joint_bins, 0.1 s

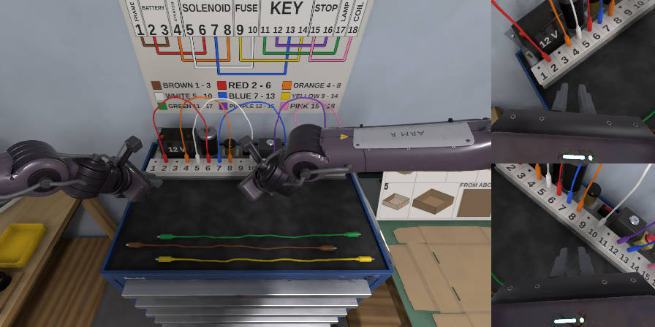R joints 99 30 -112 108 -43 -29 -67, 559 -9 86, 59 27 -76, 65 -72 25, 18. L joints 105 71 -120 116 -34 -16 -98, 555 248 88, 60 -24 -76, -61 -75 -25, 18. Torso joints 832. Base. Head 0 46. Camera 137 2 584, 70 0 -72, 0 -100 0

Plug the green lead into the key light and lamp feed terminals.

134 139 125 136 120 139 119 42 139 122 121 132 116 130 130 42 128 128 128 128 128 128
